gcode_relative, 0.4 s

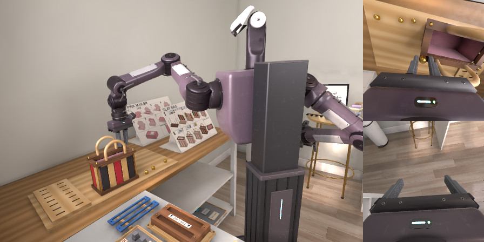R 322 -478 -5, 40 -55 -73, -81 -59 0, 110. L 261 562 171, 0 0 -100, -68 73 0, 26. Base. Camera -743 420 542, 95 -14 -27, -16 -98 -6

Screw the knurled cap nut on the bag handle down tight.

T2 G91 G1 X0.1 Y0.4 Z-0.4 A0.0 B0.1 C37.4 S25.9
